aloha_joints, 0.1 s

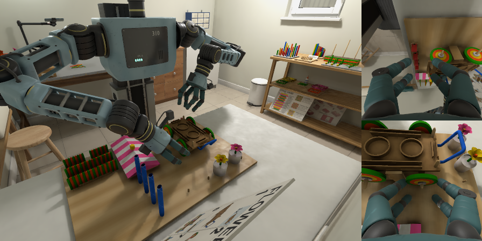R joints 72 59 -92 108 -76 44 -143, 455 -101 43, 9 65 -76, 100 -4 8, 56, tips 18 -36 131, 19 36 131, -19 29 130, -19 -30 130. L joints 42 60 -55 144 -104 71 73, 302 61 105, 4 -54 -84, 100 -2 5, 38, tips 19 27 131, 19 -27 131, -19 -27 131, -19 27 131. Torso joints 654. Base. Camera 829 -359 429, -69 51 -51, 59 80 0
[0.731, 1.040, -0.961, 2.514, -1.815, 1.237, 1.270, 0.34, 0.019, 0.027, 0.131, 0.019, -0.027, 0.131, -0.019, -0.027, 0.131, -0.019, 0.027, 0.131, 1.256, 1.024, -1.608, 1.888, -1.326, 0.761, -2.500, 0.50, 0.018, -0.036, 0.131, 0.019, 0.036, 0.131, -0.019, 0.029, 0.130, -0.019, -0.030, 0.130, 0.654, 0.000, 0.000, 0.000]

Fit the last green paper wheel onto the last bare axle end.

[0.731, 1.040, -0.961, 2.514, -1.814, 1.237, 1.269, 0.34, 0.019, 0.027, 0.131, 0.019, -0.027, 0.130, -0.019, -0.027, 0.131, -0.019, 0.027, 0.131, 1.256, 1.021, -1.609, 1.887, -1.329, 0.759, -2.497, 0.37, 0.018, -0.034, 0.131, 0.019, 0.033, 0.131, -0.019, 0.029, 0.130, -0.019, -0.030, 0.130, 0.653, 0.000, 0.000, 0.000]
